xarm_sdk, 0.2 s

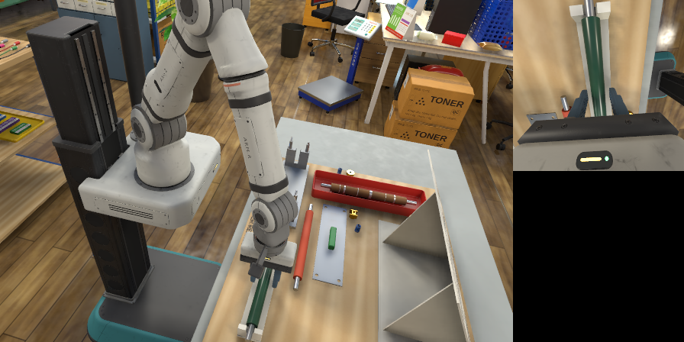R 403 -228 44, 1 0 -100, -100 2 -1, 40. Base. Camera 439 -695 733, -13 77 -63, 97 23 7
arm.set_servo_cartesian([402.5, -228.5, 43.7, -179.7, 0.0, -91.3])
arm.set_gripper_position(308)
base.move(0.0, 0.0, 0.0)

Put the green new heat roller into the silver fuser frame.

arm.set_servo_cartesian([401.9, -228.2, 42.3, -179.6, -0.1, -91.3])
base.move(0.1, 0.0, 0.0)
